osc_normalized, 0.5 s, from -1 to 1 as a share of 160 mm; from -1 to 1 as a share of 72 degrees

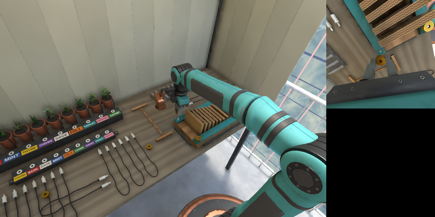R 576 63 115, 0 0 -100, -100 5 0, 27. Base. Camera -26 397 805, 66 -27 -70, -36 -93 3

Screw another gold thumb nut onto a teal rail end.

[-0.001, -0.037, -0.175, 0.000, 0.000, 0.000, 1.00, 0.000, 0.000, 0.000]
